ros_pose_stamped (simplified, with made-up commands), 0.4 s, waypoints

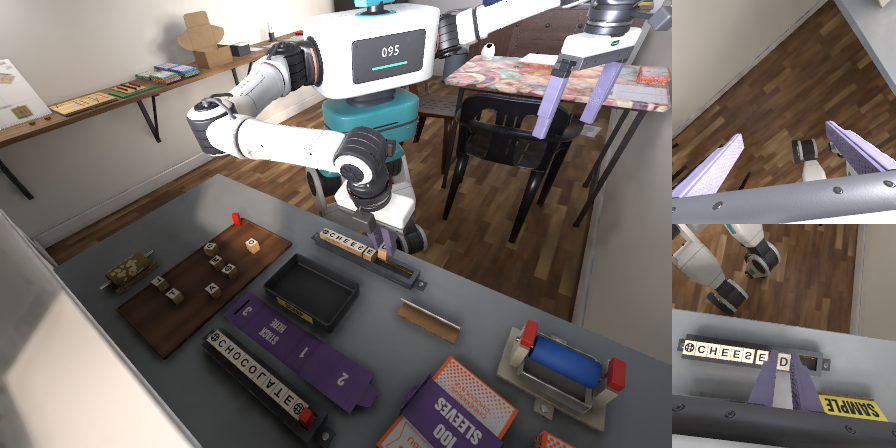R 491 -201 73, -16 27 -95, 86 51 0, 19. L 481 229 228, 0 0 -100, 0 -100 0, 128. Camera 874 -435 526, -71 25 -66, 39 92 -8
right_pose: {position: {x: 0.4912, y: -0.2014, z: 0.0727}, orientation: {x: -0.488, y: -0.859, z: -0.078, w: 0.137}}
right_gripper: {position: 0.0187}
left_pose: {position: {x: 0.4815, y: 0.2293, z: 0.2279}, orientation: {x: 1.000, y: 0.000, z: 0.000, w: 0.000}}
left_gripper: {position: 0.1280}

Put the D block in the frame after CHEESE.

right_pose: {position: {x: 0.4909, y: -0.2011, z: 0.0659}, orientation: {x: -0.489, y: -0.858, z: -0.078, w: 0.137}}
right_gripper: {position: 0.0107}
left_pose: {position: {x: 0.4815, y: 0.2292, z: 0.2278}, orientation: {x: 1.000, y: 0.001, z: 0.000, w: 0.000}}
